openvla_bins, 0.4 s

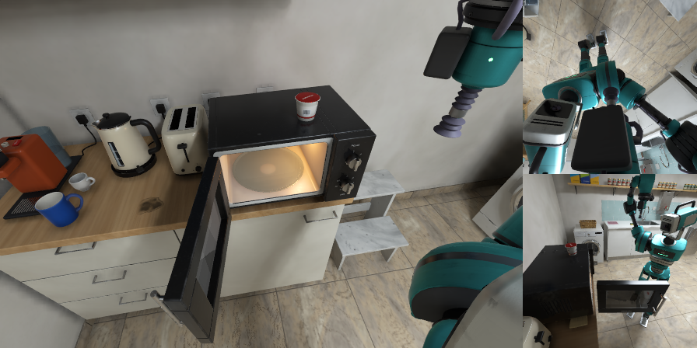R 194 -45 245, 5 74 67, 59 -56 57, 40. Camera 1492, -5 -74 -67

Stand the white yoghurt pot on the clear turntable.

124 122 141 113 129 141 255
